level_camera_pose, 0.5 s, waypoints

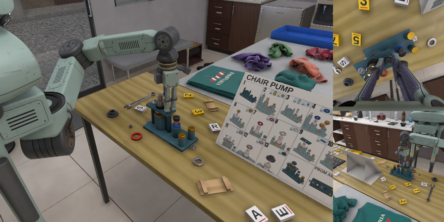R -3 458 756, 0 100 0, 35 0 -94, 21. Base. Camera 598, -1 54 84, 100 2 0
R499615439500600500535500406021 B500500500

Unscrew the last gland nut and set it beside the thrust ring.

R499615439500600500433500426022
